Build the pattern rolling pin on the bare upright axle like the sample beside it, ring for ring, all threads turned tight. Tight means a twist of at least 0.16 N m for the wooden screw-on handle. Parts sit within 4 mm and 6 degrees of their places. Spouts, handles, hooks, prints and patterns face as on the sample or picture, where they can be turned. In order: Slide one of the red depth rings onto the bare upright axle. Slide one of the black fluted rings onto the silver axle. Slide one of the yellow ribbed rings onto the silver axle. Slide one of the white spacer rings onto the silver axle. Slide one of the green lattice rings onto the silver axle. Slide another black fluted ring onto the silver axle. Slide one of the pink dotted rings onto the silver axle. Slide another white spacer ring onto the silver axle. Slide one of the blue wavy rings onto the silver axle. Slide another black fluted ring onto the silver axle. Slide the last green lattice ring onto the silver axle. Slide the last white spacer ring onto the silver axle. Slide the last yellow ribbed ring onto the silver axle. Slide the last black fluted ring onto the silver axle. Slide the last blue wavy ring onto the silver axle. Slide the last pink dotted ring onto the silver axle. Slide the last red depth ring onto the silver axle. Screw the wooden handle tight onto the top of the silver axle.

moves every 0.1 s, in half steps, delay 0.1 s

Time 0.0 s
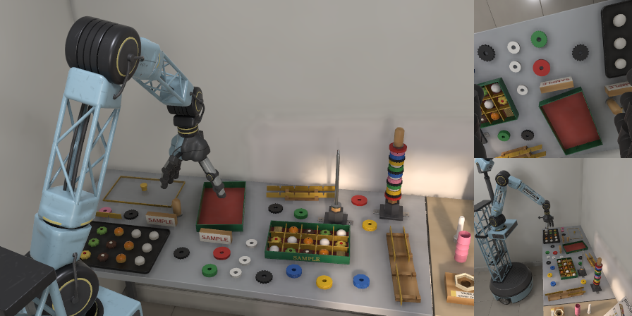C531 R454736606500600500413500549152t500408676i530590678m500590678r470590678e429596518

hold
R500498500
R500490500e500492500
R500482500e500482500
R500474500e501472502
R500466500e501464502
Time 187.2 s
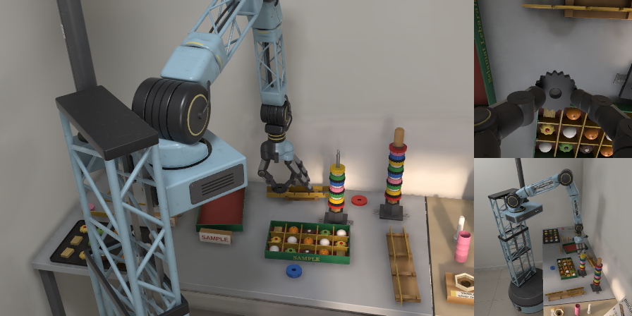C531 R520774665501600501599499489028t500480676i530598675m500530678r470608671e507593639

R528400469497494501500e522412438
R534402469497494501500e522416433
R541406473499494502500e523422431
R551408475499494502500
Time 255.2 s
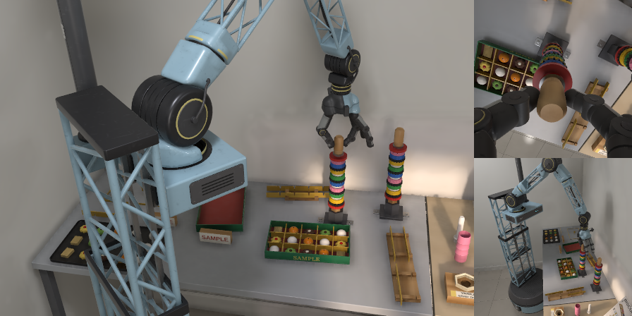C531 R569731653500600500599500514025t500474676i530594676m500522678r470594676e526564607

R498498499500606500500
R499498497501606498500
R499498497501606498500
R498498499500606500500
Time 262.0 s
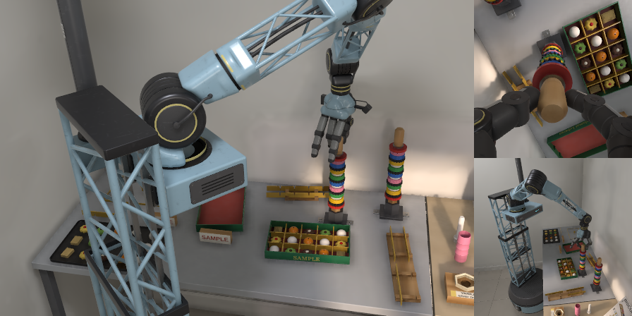C531 R569731653500600499439500421025t500474675i530600674m500522678r470599674e565585566

R497498501503572499500t500525489m500463481r500497501
R499498502501584498500t500526489i500497501m500462481e478476525
R499498502500588500500r500497501
R500498500500590500500
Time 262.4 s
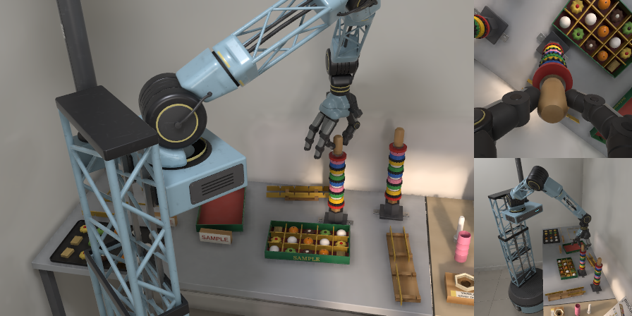C531 R568731653500600500407500464024t500475675i530596676m500522678r470596675e561581570

R500498500500592500500
R500498500500594500500
R500498500500596500500
R502498501500596500500
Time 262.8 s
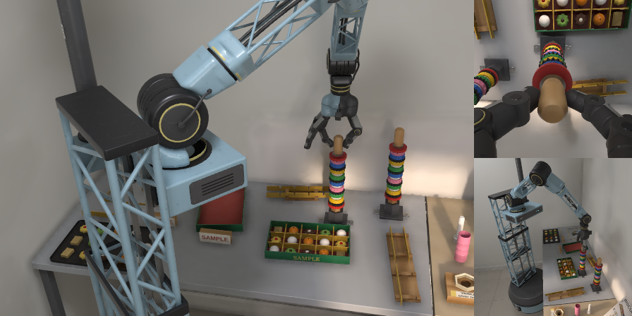C531 R568731653500600500406500534024t500475675i530595676m500522678r470595676e555575577

R500498500500596500500
R500498500501596498500
R500498500501598498500
R500498500500600500500
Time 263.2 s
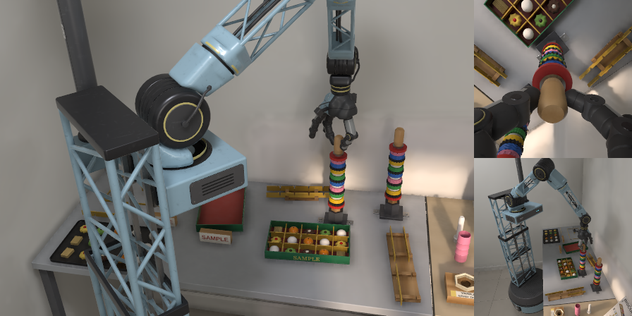C531 R568731653500600500453500588024t500475675i530595676m500522678r470595676e547570585

R502498501500604500500e468486536
R503498499500606500500
R501498498500606500500
R500498500500604500500
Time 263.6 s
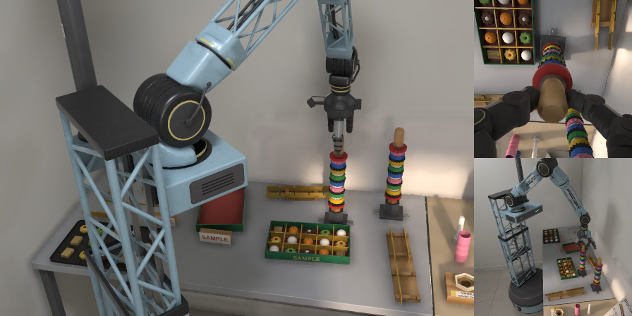C531 R569731653500600500531500595024t500475675i530595676m500522678r470595676e540567594

R500498500500604500500
R501498498500606500500
R501498498500606500500
R501498498500606500500
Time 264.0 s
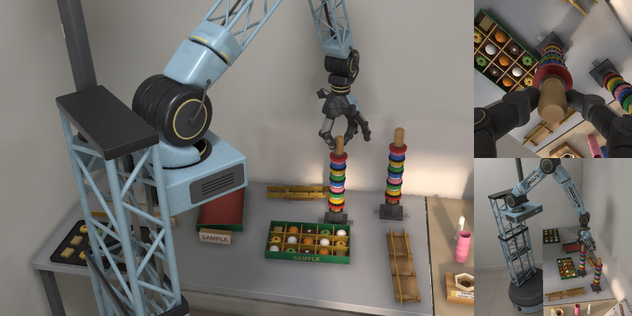C531 R569731653500600500590500543024t500475675i530595676m500522678r470595676e531565602

R499498497500606500500
R499498497500606500500
R498498499500604500500
R498498499500604500500
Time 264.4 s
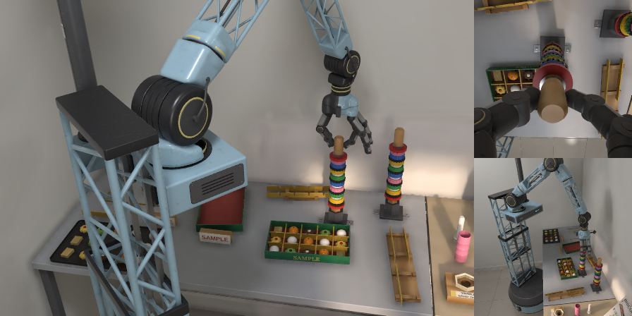C531 R569731653500600500593500464024t500475675i530595676m500522678r470595676e523565611

R498498499500606500500
R498498499500606500500
R498498499500604500500e460510534
R498498499500604500500
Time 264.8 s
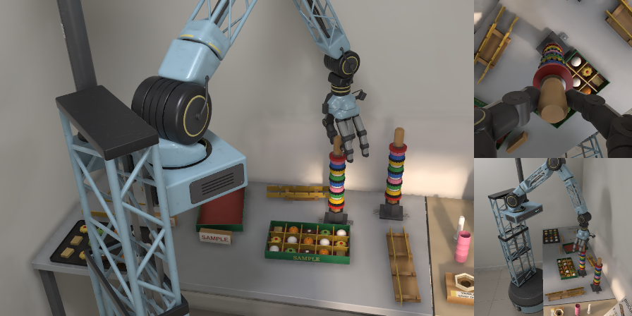C531 R569732653500600500539500408024t500475675i530595676m500522678r470595676e513566619

R500498500500606500500
R500498500500602500500
R499498502500592500500
R498498499500574500500
